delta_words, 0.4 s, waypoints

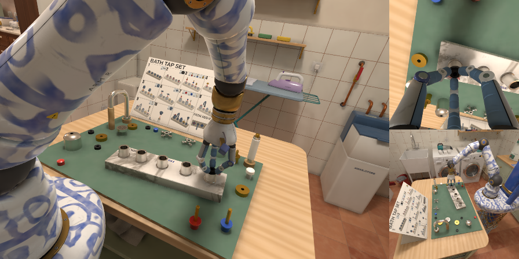R 99 355 498, 0 100 0, -86 0 52, 17, tips 0 -15 147, 15 9 146, -14 9 146. Base. Camera 440, 6 44 90, 99 -13 0

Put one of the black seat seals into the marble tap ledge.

R right 0 close 1t500499500i500499500m501500500
